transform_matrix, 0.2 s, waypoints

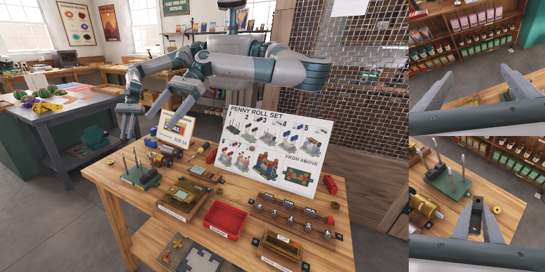R 715 -170 128, 57 38 -73, 56 -83 0, 22. L 761 170 317, 82 -8 -57, -10 -100 0, 104. Base. Camera 1098 618 538, -69 -55 -46, -62 78 -1
right matrix: 0.600 0.559 0.572 0.715 0.407 -0.829 0.382 -0.170 0.688 0.003 -0.725 0.128; gripper: 0.022
left matrix: 0.570 -0.095 0.816 0.761 -0.056 -0.995 -0.077 0.170 0.820 -0.001 -0.573 0.317; gripper: 0.104
base: 0.000 0.000 0.000

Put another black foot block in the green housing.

right matrix: 0.698 0.245 0.672 0.760 0.175 -0.969 0.172 -0.090 0.694 -0.003 -0.720 0.173; gripper: 0.000
left matrix: 0.569 -0.096 0.817 0.760 -0.056 -0.995 -0.078 0.170 0.820 -0.001 -0.572 0.318
